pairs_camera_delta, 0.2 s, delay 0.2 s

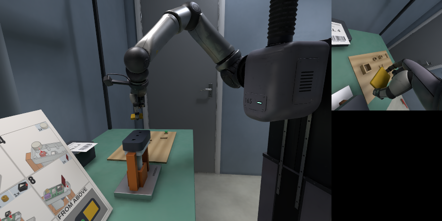R -102 14 570, 4 98 21, -18 -20 96, 34, tips 12 7 105, 12 70 105, 5 38 53, -8 36 47. Base. Camera 329, -4 -98 -21

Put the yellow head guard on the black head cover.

position x=+18 y=+20 z=-73 rotation rx=+0.3 ry=+16.6 rz=+3.8 grip=-15 thumb thumb_x=+1 thumb_y=+14 thumb_z=-1 index index_x=+1 index_y=-14 index_z=-1 middle middle_x=+0 middle_y=+0 middle_z=+0 ring ring_x=+0 ring_y=+0 ring_z=+0
